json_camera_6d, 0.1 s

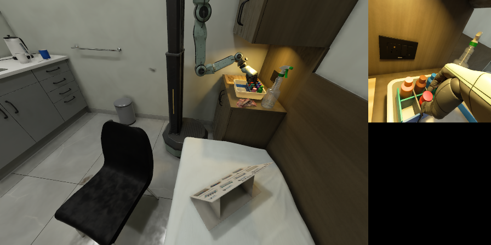R 628 -374 1263, 30 70 65, 56 42 -72, 17, tips 20 30 149, 21 79 150, 8 54 76, -13 51 68. Base. Camera 1375, 3 -78 -62
{"arm": {"position": [0.628, -0.374, 1.263], "rotation": [0.777, -0.571, 0.266, 0.556, 0.423, -0.715], "gripper": 0.017, "thumb": [0.020, 0.030, 0.149], "index": [0.021, 0.079, 0.150], "middle": [0.008, 0.054, 0.076], "ring": [-0.013, 0.051, 0.068]}, "base": [0.000, 0.000, 0.000]}

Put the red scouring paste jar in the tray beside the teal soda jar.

{"arm": {"position": [0.629, -0.393, 1.248], "rotation": [0.776, -0.571, 0.266, 0.556, 0.423, -0.715], "gripper": 0.024, "thumb": [0.020, 0.024, 0.149], "index": [0.020, 0.086, 0.150], "middle": [0.008, 0.053, 0.080], "ring": [-0.013, 0.050, 0.071]}, "base": [0.000, 0.000, 0.000]}
